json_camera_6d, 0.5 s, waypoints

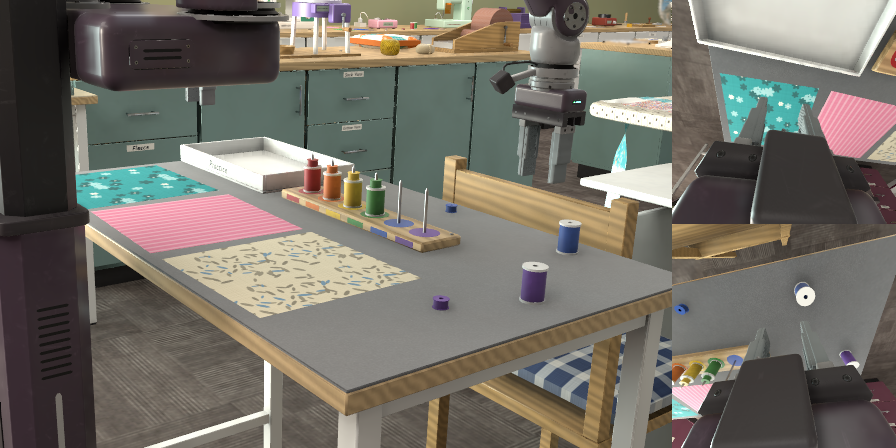R 303 -78 1248, -4 96 28, 59 25 -77, 46. L -257 -240 1605, -3 96 28, 59 24 -77, 46. Base. Camera 378, 3 -96 -28
{"right": {"position": [0.303, -0.078, 1.248], "rotation": [0.806, -0.131, 0.577, 0.590, 0.245, -0.769], "gripper": 0.046}, "left": {"position": [-0.257, -0.240, 1.605], "rotation": [0.804, -0.143, 0.577, 0.594, 0.238, -0.768], "gripper": 0.046}, "base": [0.000, 0.000, 0.000]}

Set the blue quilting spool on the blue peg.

{"right": {"position": [0.346, -0.030, 1.242], "rotation": [0.807, -0.137, 0.575, 0.590, 0.239, -0.771], "gripper": 0.046}, "left": {"position": [-0.256, -0.240, 1.605], "rotation": [0.804, -0.142, 0.577, 0.594, 0.239, -0.768], "gripper": 0.046}, "base": [0.000, 0.000, 0.000]}
